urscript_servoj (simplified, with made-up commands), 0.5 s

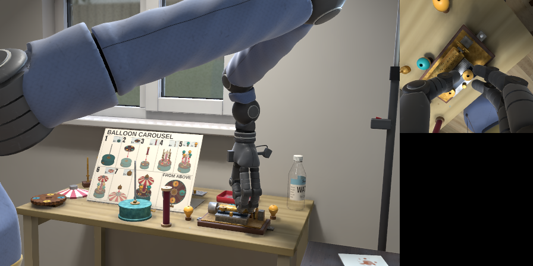R joints 123 44 -135 103 -64 17 -81, 768 -373 75, 1 1 -100, -71 -70 -1, 21, tips 0 -23 177, 15 21 178, -15 21 178. Torso joints 454. Camera -418 -803 446, 89 43 -14, 43 -90 2
servoj([2.1411, 0.7742, -2.3645, 1.7998, -1.1127, 0.2973, -1.4117])
rq_move(219)
set_thumb([0.000, -0.023, 0.177])
set_index([0.015, 0.021, 0.178])
set_middle([-0.015, 0.021, 0.178])
set_torso([0.454])

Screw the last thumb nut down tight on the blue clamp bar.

servoj([2.2111, 0.7278, -2.4878, 1.8171, -1.0100, 0.3374, -2.3783])
